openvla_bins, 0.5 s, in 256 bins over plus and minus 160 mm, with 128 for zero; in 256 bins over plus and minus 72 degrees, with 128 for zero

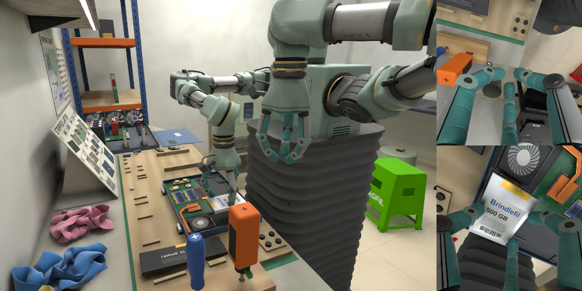R 18 143 738, 2 95 30, -38 -27 89, 63, tips 0 -47 147, 27 23 145, -27 23 145. L 129 18 511, 1 95 33, 39 -30 87, 16, tips 0 16 147, 14 -8 147, -14 -8 147. Base. Camera 467, 0 -94 -33

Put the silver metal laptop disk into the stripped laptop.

129 129 125 128 128 128 87 128 128 128 128 128 128 128 128 128 130 130 125 128 128 128 29 128 128 128 128 128 128 128 128 128 128 129 128
